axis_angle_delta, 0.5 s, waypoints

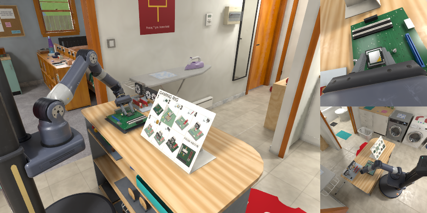R 553 -21 47, -12 -71 -69, -99 17 0, 49. Base. Camera -281 -1003 666, 70 58 -42, 64 -77 -2

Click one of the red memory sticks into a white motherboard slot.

position: 0.3 1.1 3.4; rotation: 0.34 -0.78 -0.53 8.1
base: 0.0 0.0 0.0
